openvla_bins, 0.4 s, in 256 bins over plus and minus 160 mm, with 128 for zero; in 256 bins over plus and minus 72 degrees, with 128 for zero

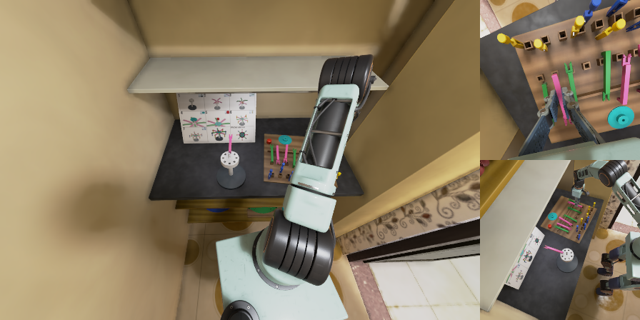R 428 -36 871, 0 60 80, -100 -8 6, 11. Camera 753, 0 -60 -80

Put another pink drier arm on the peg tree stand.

82 110 85 128 140 143 13
